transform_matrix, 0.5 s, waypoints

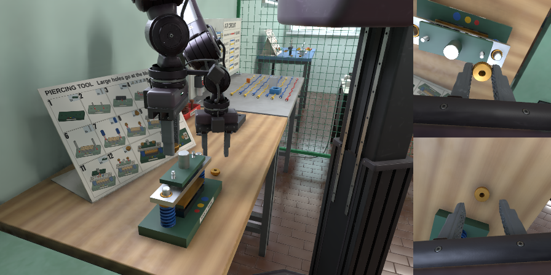R 258 -146 72, -1 0 -100, -100 9 0, 48. L 391 43 189, 0 0 -100, 34 94 0, 27. Base. Camera 422 571 427, -17 -90 -39, -98 19 0
right matrix: -0.090 -0.996 -0.005 0.258 -0.996 0.090 -0.001 -0.146 0.001 0.005 -1.000 0.072; gripper: 0.048
left matrix: -0.939 0.344 0.004 0.391 0.344 0.939 0.000 0.043 -0.003 0.001 -1.000 0.189; gripper: 0.027
base: 0.000 0.000 0.000

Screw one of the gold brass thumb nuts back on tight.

right matrix: -0.090 -0.996 -0.005 0.258 -0.996 0.090 0.000 -0.146 0.000 0.005 -1.000 0.072
left matrix: -0.936 0.352 0.000 0.392 0.352 0.936 0.002 0.043 0.001 0.001 -1.000 0.145; gripper: 0.000
